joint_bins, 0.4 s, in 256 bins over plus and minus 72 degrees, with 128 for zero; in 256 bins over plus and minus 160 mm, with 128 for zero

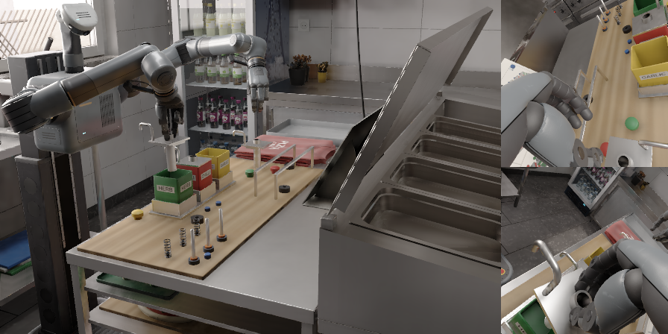R joints 74 71 -46 100 131 -90 -55, 511 -154 252, -1 0 -100, -31 95 1, 18, tips 16 29 123, 25 64 124, 6 63 124, -13 42 57. L joints 81 95 -66 101 126 -66 -31, 565 315 243, -1 0 -100, -57 82 1, 36, tips 17 -20 123, 26 -73 124, 6 -73 125, -13 -40 67. Torso joints 632. Base. Camera 1389 -1451 649, -41 86 -31, 90 43 -2

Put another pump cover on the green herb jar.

123 122 121 129 125 129 111 8 128 128 128 128 128 128 128 128 128 128 128 128 128 128 128 128 128 127 128 96 128 128 128 128 128 128 128 128 128 128 128 128 125 128 128 128
